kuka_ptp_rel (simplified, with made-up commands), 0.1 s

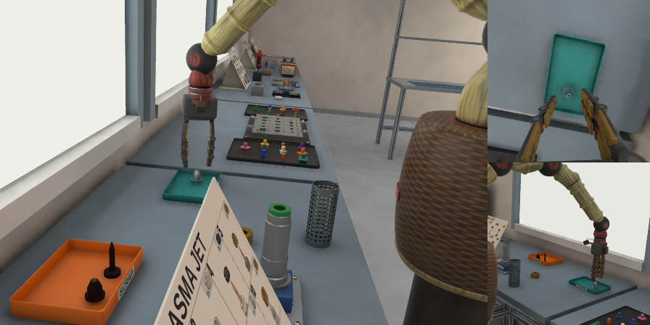R joints 6 49 28 60 0 42 59, 739 -77 75, 0 0 -100, 91 41 0, 53. Torso joints 347. Camera 349 1022 460, 21 -92 -31, -97 -25 8

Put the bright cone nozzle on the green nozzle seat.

PTP_REL {A1 -0.01, A2 0.25, A3 0.01, A4 -0.13, A5 -0.03, A6 -0.09, A7 0.04}
